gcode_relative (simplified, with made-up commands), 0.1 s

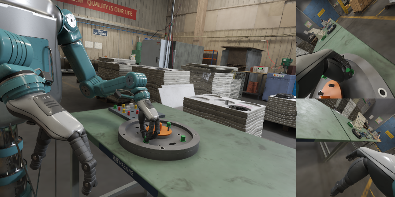R 473 -206 137, 0 0 -100, 100 0 0, 96, tips 15 -12 123, 21 106 124, 4 106 125. L 490 198 52, 0 0 -100, -90 43 0, 9, tips 15 -34 124, 25 -58 126, 6 -57 124. Base. Camera 693 -434 342, -31 93 -21, 94 34 9

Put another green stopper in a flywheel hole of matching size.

T2 G91 G1 X0.0 Y0.0 Z0.0 A0.0 B0.0 C0.0 S0.0
T2 M100 (thumb) -0.7 2.1 0.1
T2 M100 (index) 0.8 -2.8 1.0
